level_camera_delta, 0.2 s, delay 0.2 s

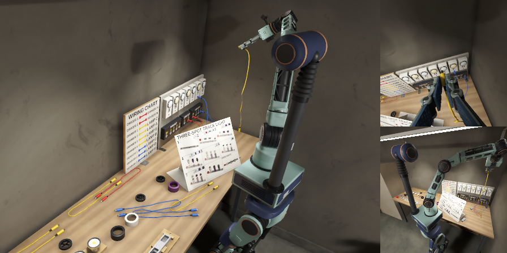R 352 381 1729, -66 65 37, 49 0 87, 10. Base. Camera 1036, 5 48 88, 99 -10 0

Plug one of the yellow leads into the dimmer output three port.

R500500500500500500490 B497515500
